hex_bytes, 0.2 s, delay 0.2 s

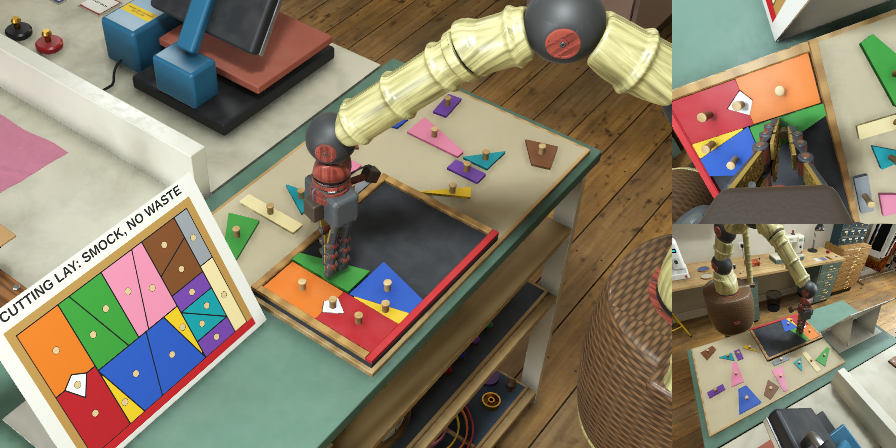R -15 1294 1252, 0 100 0, -58 0 82, 12. Base. Camera 1354, 0 69 72, 100 1 0

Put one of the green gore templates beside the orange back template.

7FE801820800800800FF9800800800
